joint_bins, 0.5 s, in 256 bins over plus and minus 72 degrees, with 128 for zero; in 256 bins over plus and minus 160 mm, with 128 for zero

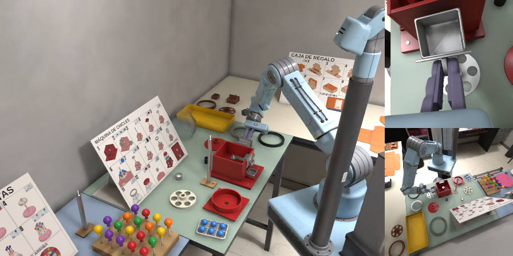R joints -10 54 -18 92 16 106 -15, 526 107 82, -50 64 -59, 79 61 0, 7. Torso joints 511. Base. Camera -616 843 918, 80 -33 -50, -38 -92 0

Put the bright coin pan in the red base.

112 123 114 140 144 96 138 0 128 128 128 128
